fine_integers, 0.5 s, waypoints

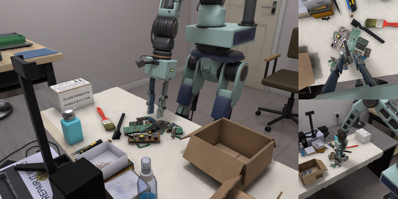R 561 163 77, 20 1 -98, 8 -100 0, 34. Camera 1034 696 451, -58 -69 -42, -76 65 -4
56073,16294,7674,-31168,-1226,-3133,3424

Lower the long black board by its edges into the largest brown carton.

55651,16488,3581,-31113,-1349,-3003,2925
